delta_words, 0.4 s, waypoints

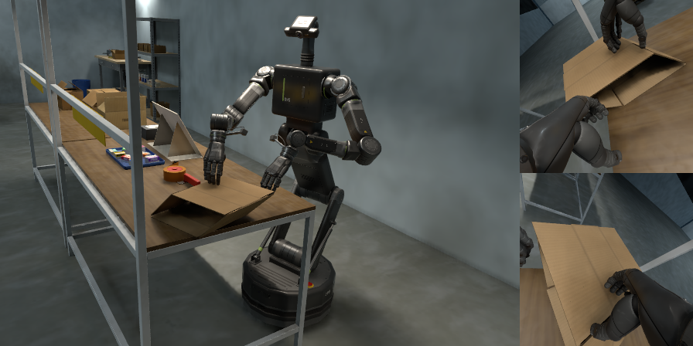R -137 559 1555, 0 100 8, -8 8 -99, 69, tips 16 5 124, 21 89 125, 4 88 125, -12 89 122, -27 90 109. L 75 603 1578, -6 99 15, 65 -8 75, 68, tips 15 -5 124, 21 -88 125, 4 -89 125, -13 -89 122, -27 -91 109. Base. Camera 1491, 2 32 95, 100 -5 0

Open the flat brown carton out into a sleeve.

R left 6 up 4 away 4 tipaway 0 close 7t500506500i500494500m501496501r500495500l500496500 L right 4 up 2 near 6 tipaway 0t500500500i500500500m500500500r500500500l500499500 B500500500
